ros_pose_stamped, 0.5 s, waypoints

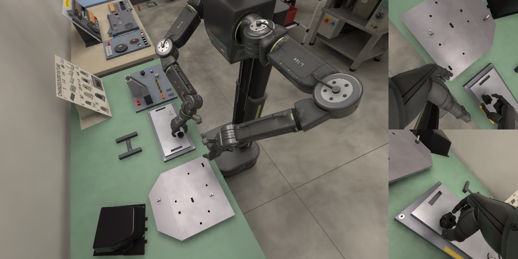R 419 169 938, 0 -1 -100, 100 -1 0, 28, tips 12 12 104, 12 67 105, 6 37 57, -8 35 51, -18 34 46. L 352 331 1021, 23 -84 -48, -17 -52 83, 81, tips 13 11 103, 17 -89 104, 3 -90 105, -11 -90 102, -24 -88 86. Base. Camera 469 699 1701, -13 -56 -82, -92 38 -11
right_pose: {position: {x: 0.4189, y: 0.1688, z: 0.9376}, orientation: {x: 0.709, y: 0.705, z: -0.002, w: 0.002}}
right_gripper: {position: 0.0278}
right_thumb: {thumb_x: 0.0125, thumb_y: 0.0116, thumb_z: 0.1039}
right_index: {index_x: 0.0121, index_y: 0.0672, index_z: 0.1052}
right_middle: {middle_x: 0.0057, middle_y: 0.0369, middle_z: 0.0574}
right_ring: {ring_x: -0.0081, ring_y: 0.0346, ring_z: 0.0506}
right_little: {little_x: -0.0184, little_y: 0.0337, little_z: 0.0459}
left_pose: {position: {x: 0.3518, y: 0.3314, z: 1.0212}, orientation: {x: 0.861, y: -0.015, z: 0.144, w: 0.487}}
left_gripper: {position: 0.0806}
left_thumb: {thumb_x: 0.0127, thumb_y: 0.0106, thumb_z: 0.1032}
left_index: {index_x: 0.0174, index_y: -0.0890, index_z: 0.1043}
left_middle: {middle_x: 0.0035, middle_y: -0.0898, middle_z: 0.1052}
left_ring: {ring_x: -0.0106, ring_y: -0.0897, ring_z: 0.1022}
left_little: {little_x: -0.0237, little_y: -0.0879, little_z: 0.0857}
base: {forward: 0.0000, left: 0.0000, turn_left: 0.000}

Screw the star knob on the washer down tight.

right_pose: {position: {x: 0.4183, y: 0.1693, z: 0.9378}, orientation: {x: 0.463, y: 0.887, z: -0.001, w: 0.000}}
right_gripper: {position: 0.0262}
right_thumb: {thumb_x: 0.0121, thumb_y: 0.0119, thumb_z: 0.1045}
right_index: {index_x: 0.0122, index_y: 0.0653, index_z: 0.1057}
right_middle: {middle_x: 0.0047, middle_y: 0.0369, middle_z: 0.0614}
right_ring: {ring_x: -0.0081, ring_y: 0.0339, ring_z: 0.0547}
right_little: {little_x: -0.0183, little_y: 0.0336, little_z: 0.0482}
left_pose: {position: {x: 0.3515, y: 0.3316, z: 1.0212}, orientation: {x: 0.861, y: -0.015, z: 0.144, w: 0.487}}
left_thumb: {thumb_x: 0.0126, thumb_y: 0.0104, thumb_z: 0.1033}
left_index: {index_x: 0.0173, index_y: -0.0891, index_z: 0.1045}
left_middle: {middle_x: 0.0038, middle_y: -0.0892, middle_z: 0.1049}
left_ring: {ring_x: -0.0101, ring_y: -0.0891, ring_z: 0.1026}
base: {forward: -0.0002, left: 0.0000, turn_left: 0.001}
